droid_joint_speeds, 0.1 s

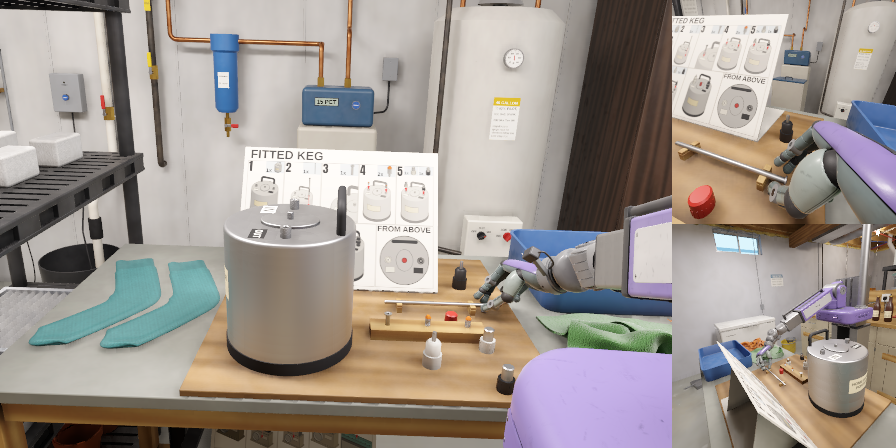R joints 4 66 99 65 -37 -43, 702 99 37, 8 58 -81, 99 7 15, 19, tips 15 31 122, 24 64 123, 6 64 123, -8 31 78, -18 32 71. Torso joints 712. Base. Camera -218 324 490, 94 7 -32, 8 -100 3

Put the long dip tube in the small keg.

[0.00, 0.00, 0.000, 0.00, 0.00, 0.00, 0.80, 0.000, 0.000, 0.000, 0.000, 0.000, 0.000, 0.000, 0.000, 0.000, 0.000, 0.000, 0.000, 0.000, 0.000, 0.000, 0.000, 0.000, 0.000, 0.00]
